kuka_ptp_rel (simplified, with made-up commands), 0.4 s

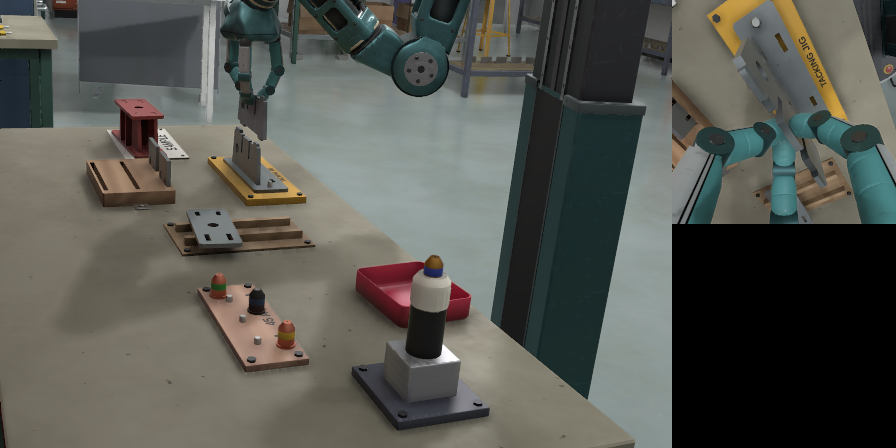R joints 6 8 126 -26 -101 -152, 412 -87 150, -4 -1 -100, -68 73 2, 1, tips 0 -6 151, 12 7 152, -6 3 151. Torso joints 778. Base. Camera 538 1389 461, -18 -93 -33, -98 16 8

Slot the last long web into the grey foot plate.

PTP_REL {A1 1.08, A2 -6.33, A3 -4.36, A4 0.93, A5 9.61, A6 3.62}
GRIP(16.9)
